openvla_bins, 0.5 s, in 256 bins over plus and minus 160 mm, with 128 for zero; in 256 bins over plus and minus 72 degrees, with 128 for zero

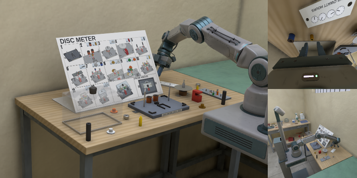R 100 -60 2076, -40 91 -11, 73 24 -64, 31. Base. Camera 631, 5 -95 -31

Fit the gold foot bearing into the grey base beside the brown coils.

128 135 131 128 128 128 72 128 128 128
